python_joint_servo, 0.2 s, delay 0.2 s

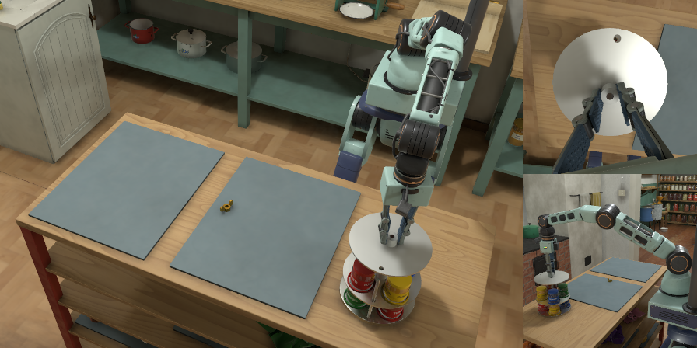R joints -19 55 -22 50 18 78 -21, 677 114 1030, 0 0 -100, 39 -92 -1, 25. Torso joints 398. Base. Camera 1590 157 1999, -68 -28 -68, -40 92 3
arm.servo_j([-0.331, 0.958, -0.381, 0.874, 0.321, 1.358, -0.363])
arm.gripper.move(0.025)
torso.move(0.398)
base.move(0.000, 0.000, 0.000)

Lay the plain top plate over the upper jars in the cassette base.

arm.servo_j([-0.332, 0.965, -0.377, 0.888, 0.321, 1.337, -0.365])
arm.gripper.move(0.012)
